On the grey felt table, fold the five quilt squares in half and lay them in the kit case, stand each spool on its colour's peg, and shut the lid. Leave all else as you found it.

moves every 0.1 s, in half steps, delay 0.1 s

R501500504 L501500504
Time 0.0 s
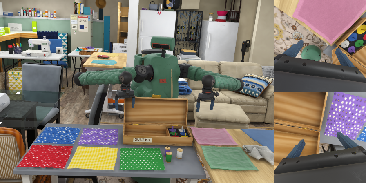C516 R484661704500600500410500457110e393632789 L626663716500600500410500457110e710635807

R501496504 L501496504
R500490502e508506487 L500490502e491490491
R500480502e508494487 L500480502e491478491
R501468504e508480487 L500468502e491466491
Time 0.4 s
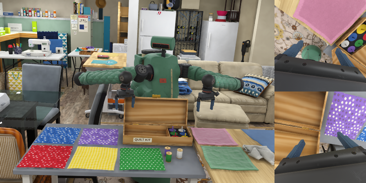C516 R484659704500600500410500457110e393630789 L626661716500600500410500457110e710633807

R501458504e508476487 L501460504e491462491
R501448504e510474484 L501450504e491454491
R501448504e509476482 L501448504e491454491
R500454502e510478484 L500452502e491458491
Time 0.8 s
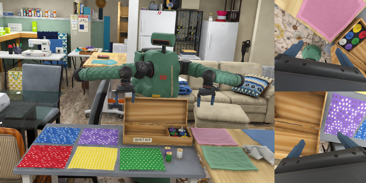C516 R484649704500600500410500457110e393622789 L626651716500600500410500457110e710624807

R500460502e510478484 L500460502e491462491
R500464502e508478487 L500466502e491464491
R501464504e508478487 L503466504e491464491
R501462504e508478487 L503464504e491464491
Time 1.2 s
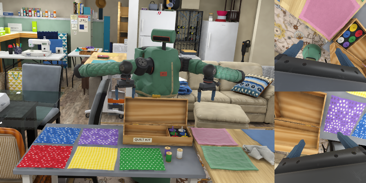C516 R484641704500600500410500457110e393614789 L626643716500600500410500457110e710616807

R501462504e510478484 L501462504e491462491
R501462504e510480484 L501462504e491462491
R501466504e510480484 L500466502e491466491
R501468504e508480487 L500468502e491468491
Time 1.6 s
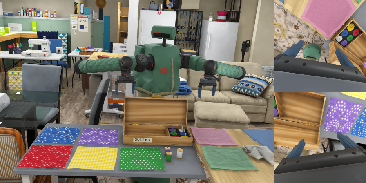C516 R484633704500600500410500457110e393607789 L626635716500600500410500457110e710608807

R500466502e510482484 L500466502e491466491
R500466502e510484484 L501466504e491466491
R501468504e510482484 L503468504e491468491
R501470504e508482487 L501472504e491470491
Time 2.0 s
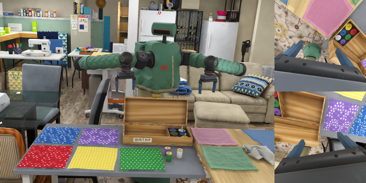C516 R484627704500600500410500457110e393600789 L626629716500600500410500457110e710601807

R501468504e510484484 L501470504e491470491
R501468504e510484484 L501468504e489470492
R501468504e510484484 L502466502e489468492
R501468504e510482484 L500468502e489468492
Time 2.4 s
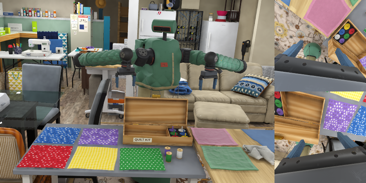C516 R484620704500600500410500457110e393593789 L626622716500600500410500457110e710595807

R501464504e510482484 L501466504e489466492
R501466504e510480484 L501466504e491464491
R500464502e510480484 L503464504e491462491
R500462502e510478484 L501464504e489462492
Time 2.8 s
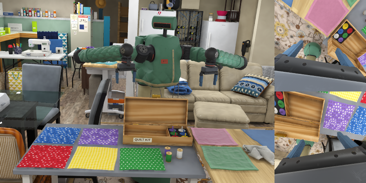C516 R484613704500600500410500457110e393585789 L626615716500600500410500457110e710587807

R501464504e510476484 L501466504e489464492
R501470504e508472487 L500470502e491464491
R501480504e508486487 L501480504e491474491
Re510504484 L501492504
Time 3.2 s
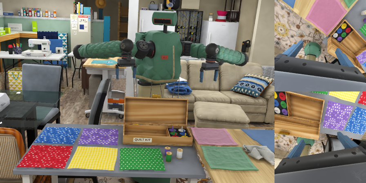C516 R484607704500600500410500457110e393577789 L626609716500600500410500457110e710580808

hold
hold
hold
hold
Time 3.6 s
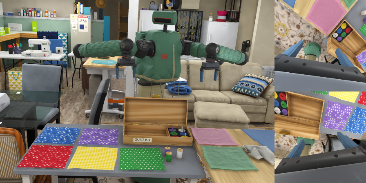C516 R484607704500600501410500457110e393577789 L626609716500600500410500457110e710580808

R499498504500504500500 L501498508500504500500e491490491
R494500503500510500500 L500500514500510500500e497478496
R488502502498520500500 L497500523498520500500e502466502
R484504500498528500500 L497504531500528500500e507480507
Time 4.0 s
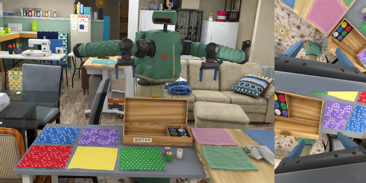C516 R483607704500600500407500464110e392576790 L625609718500600500407500464110e712577809

R480502499500534500500 L495502535500534500500e502492502
R480506499500536500500 L495506535500536500500e502508502
R479506497500536500500 L495504535500536500500e502508502
R480508499500536500500 L496506537500536500500e502508502
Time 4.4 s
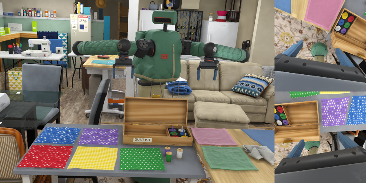C516 R478608703500600500401500488110e391572793 L624610725500600500401500488110e715576812

R480504499500536500500 L494504537500534500500e502504502
R480504499498534500500 L495504535500534500500e502502502
R479504497498534500500 L496504537500536500500e502502502
R480504499500534500500 L496504537500536500500e505502503
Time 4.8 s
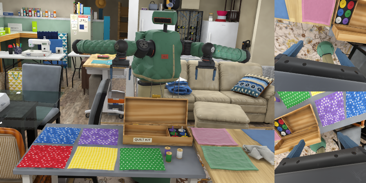C516 R474609702500600500401500514110e389569796 L623610732500600500401501514110e717577814

R480504499500536500500 L495506535500534502500
R480506499500536500500 L493506535500534502500
R479506497500536500500 L493506535500534500500
R479506497500534500500 L494504537500536500500
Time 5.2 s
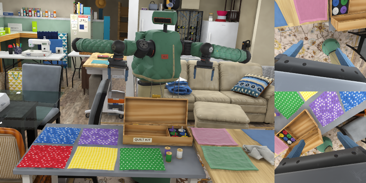C516 R470610701500600500408500539110e389566798 L622611739500600499408500538110e720578817

R480504499498534500500 L496504537500536500500
R480504499498534500500 L495504535500534500500
R480504499500536500500 L496506537500534500500
R482506499500534500500 L495506535502534500500
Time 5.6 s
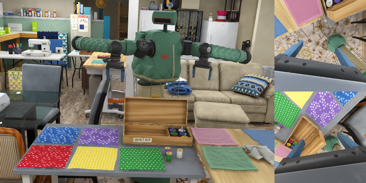C516 R465611700500600500421500561110e388563801 L620612746500600499420500561110e722579819

R482506499500534500500 L495504535502536500500
R479506497500536500500 L495504535500536500500
R478504499500536500500 L496504537500534500500
R478504499498536500500 L494504537500536500500e502500502
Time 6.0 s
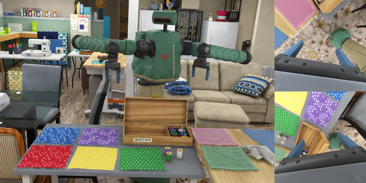C516 R461613699500600500439500579110e387561803 L619613752500600500438500579110e723581821

R480504499498534500500e503506493 L494504537500536500500e501498504
R482506499500534500500 L495504535500534500500e502502502
R479502497500536500500e502500490 L495502535500536500500e504500499
R480508499500534502500 L496510537500534500500
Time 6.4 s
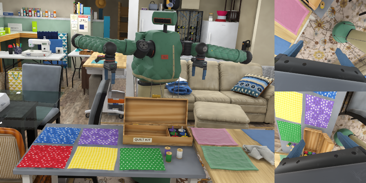C516 R456614698501600500461500592110e387561805 L618614760500600500461500592110e725581823

R479500497498536502500 L493502535500536500500
R482510501500534500500 L496510537500534500500
R480504499500534500500 L495504535500534500500
R482504499500532500500 L495504533500532500500
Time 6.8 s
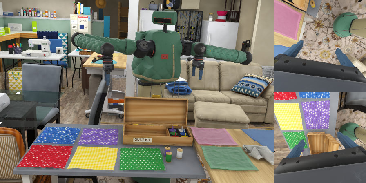C516 R452615697500600500485500599110e386557806 L617615766500600500485500599110e727582825

R486504500498524500500 L496504527500524500500
R492502499498516500500 L499504518500516500500
R496500501 L500502510
hold
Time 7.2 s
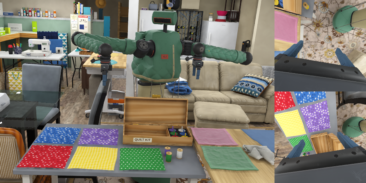C516 R450615696500600499498501600110e386556807 L616615770500600500498500600110e727583826

hold
hold
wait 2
R501498506 L501500506
R501498508
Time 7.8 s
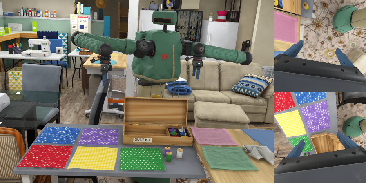C516 R450615696500600499498501600110e386556807 L616615770500600500498500600110e727583826

L503502506
hold
hold
hold
B501500499
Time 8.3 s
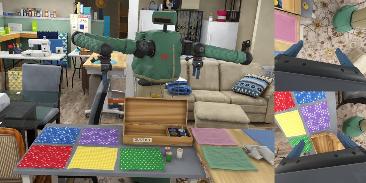C516 R450615697500600499498501600110e386556807 L616615770500600500498500600110e727583826

B503499496
B507497491
B510495485
B514493479
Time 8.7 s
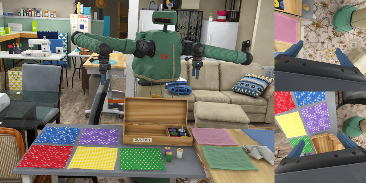C516 R445615697500600499500501600110e384556808 L613615767500600500500500600110e725583819

B518492474
B522490469
B525489465
B528487460
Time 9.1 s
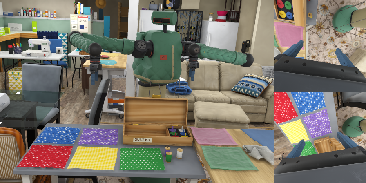C516 R428615698500600499509501600110e377556814 L601615752500600500509500600110e718583795

B530486457
B533484451
B536483448
B537482446
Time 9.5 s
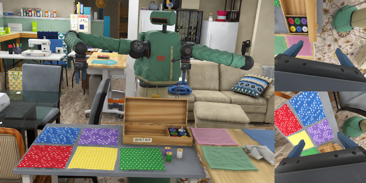C516 R402615702500600499522501598110e367556825 L581615733500600500522500598110e702583760

B539481445
B539481443
B541480441
B540480442
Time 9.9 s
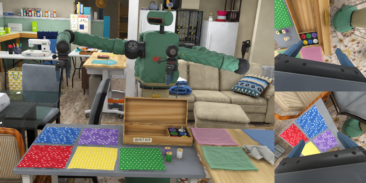C516 R371615712500600499538501593110e357555839 L552615713500600500538500593110e677583720

B540480442
B540480441
B539481444
B538482444
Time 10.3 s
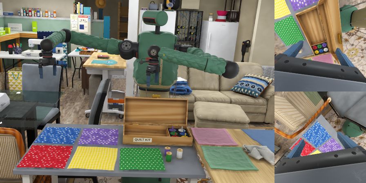C516 R341615728500600500553501585110e349555855 L521615699500600500553500585110e644583684

B537482446
B535483450
B533484452
B531486455
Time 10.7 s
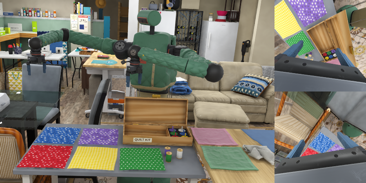C516 R318615746499600500565501576110e344555871 L491615690500600500565500576110e611583657

B528487460
B525488463
B521490469
B519491473
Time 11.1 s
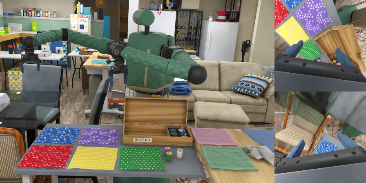C516 R303615760500600500573501569110e342555882 L469615687500600500572500569110e585583641

B516493478
B511495484
B507497490
B503498495
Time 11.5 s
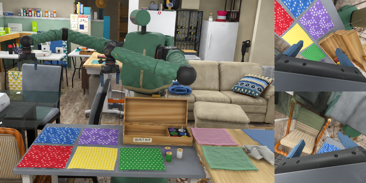C516 R296615768500600500576501565110e342555887 L458615686500600500576500565110e572583635

hold
hold
hold
L500502500
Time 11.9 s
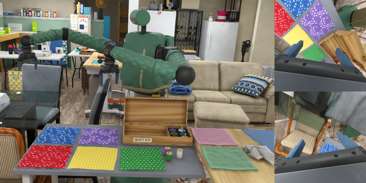C516 R296615769499600500576501565110e342555888 L458615686500600500576500565110e571583634

hold
hold
hold
hold
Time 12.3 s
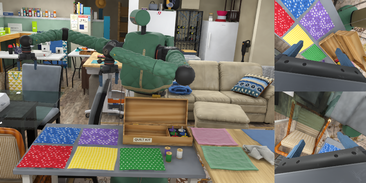C516 R296615768499600500576501565110e341556888 L457615686500600500576500565110e571583634

R516502496500498500460 L504504501500498500460
R528508486500494500460 L504508501500494500460
R550514470500490500460 L506516501500490500460
R567516459500486500460 L509522503500486500460
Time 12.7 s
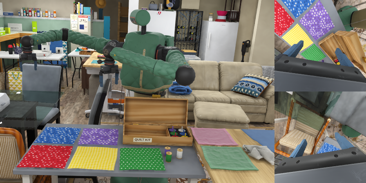C516 R301617765499600500574501568074e340557886 L458617686500600500573500568086e571584635

R580520451500482500476 L510526502500482500463
R584522451500482500500 L510526502500482500500
R585522450500482500500 L509526503500482502500
R584522451500482500500 L509526503500482502500
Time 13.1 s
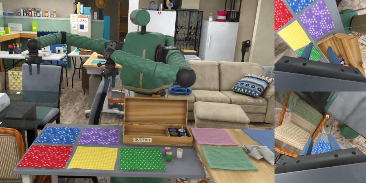C516 R317621755499600500565500576050e336565880 L459622686500600500564500577049e573587635

R585522448500482500500 L509526505500482500500
R583522449500482500500 L509526505500482500500
R582522451500482500500 L509526503500482500500
R584522451500482500500 L510524502500482500500
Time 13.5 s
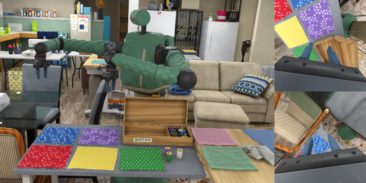C516 R334626744499600500554500584050e331580870 L460627687500600500554500584049e575590635

R584520451500482500500 L510524502500482500500
R585522448500480498500 L509526503500482500500
R583522449500482498500e487582413 L509526503500482500500
R582522451500482500500 L509526503500482500500
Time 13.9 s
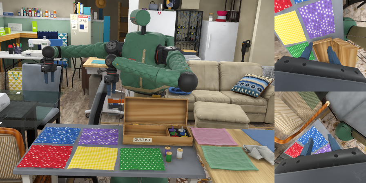C516 R350630733500600500542500591050e328596856 L462632687500600500542500591049e576593636

R584522451500482500500 L509526503500482500500
R584522451500482500500 L509526505500482500500
R583522449500482500500e499554401 L509526505500482500500
R583522449500482500500e498538407 L510524502500482502500
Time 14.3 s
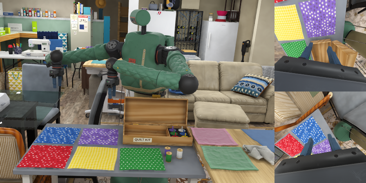C516 R367635722500600500530500595050e328609838 L463638687500600500530500596049e577596636

R584520451500482500500e500524405 L510524502498482502500
R584522451500482500500e502522407 L510526502498482500500
R584520451498482500500e504512406 L509526505500482500500
R582522451498482500500e506510406 L509526503500482500500
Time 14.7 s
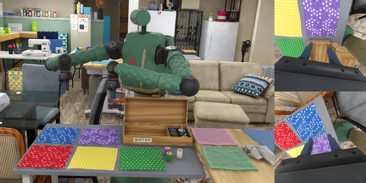C516 R384639711499600500517500599050e328613820 L465643688500600500517500599049e579599637

R583522449500482500500e511516399 L509526503500482500500
R581522449500482498500e511506403 L509526503500482500500
R578526454500482498500e515506411 L507530503500482500500
R572536457500482500500 L507538503500482500500
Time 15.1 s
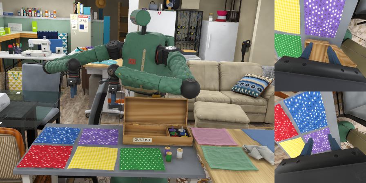C516 R401644700500600500504500600050e330614801 L466648688500600500504500600049e580603637

R559550465500488500500 L507548503500488500500
R548562470 L507560503500494500500e505528507
R537578478498498500500 L504572501e507530507
R528586484 L502578502e505536509
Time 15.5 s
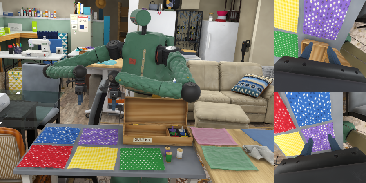C516 R411656694499600500498500600050e334622792 L466660688501600500498500600049e582609639

R524594484 L502586502e506542511
R522596485 L502586502e506540511
R522596485 L502586502e506540511
R522596486 L504588501e504542514
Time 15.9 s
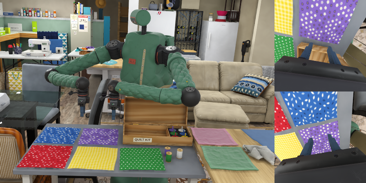C516 R415676690500600500498500600050e338631790 L466677688501600500498500600049e583618641

R520594487500500500500 L502586500e504538512
R520584487 L502576502
R517566491 L502556502
R509542495 L502540502
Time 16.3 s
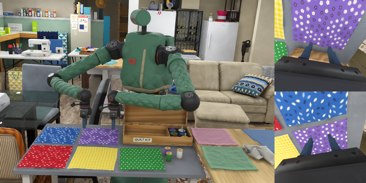C516 R418693688500600500498500600050e343639788 L467693688501600500498500600049e583625644

R506518499 L502518500
R504506501 L502506502
hold
hold
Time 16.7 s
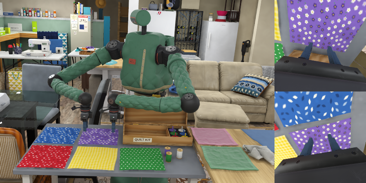C516 R419696687500600500498500600050e343640788 L466695688500600500498500600049e583626645

hold
hold
R500502500 L500500500
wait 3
R502506500 L502508500
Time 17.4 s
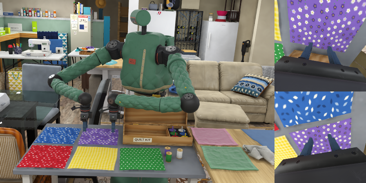C516 R419696687500600500498500600050e343640788 L466695688500600500498500600049e583626645

R502512500 L502514500
R502524500 L502524502500500502500
R502532500 L502532502
R502536500 L502538502
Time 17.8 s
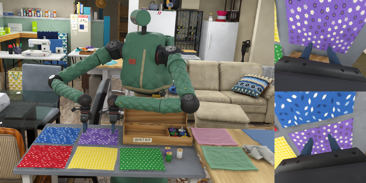C516 R419700687500600500498500600050e344642788 L466700688500600500498500600049e584629646

R502532500 L500536502
R502526500 L500530502
R502518502 L502520502
R502508502
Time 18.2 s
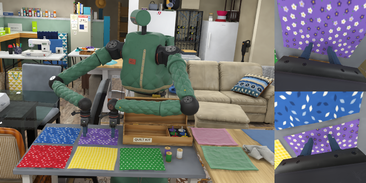C516 R419705687500600500498500600050e345644788 L466706688500600500498500600049e583632647

hold
L502502500
L502502500
hold
R502504500 L502502502
R502506502 L502504502
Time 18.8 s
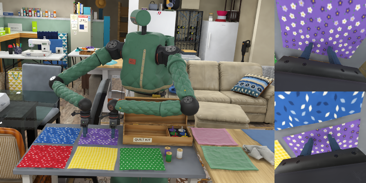C516 R419706687500600500498500600050e345644789 L466706688500600500498500600049e583632647

R502506502 L502506502
R502506502 L502508502
R502506500 L502508502
R502506502 L502506500
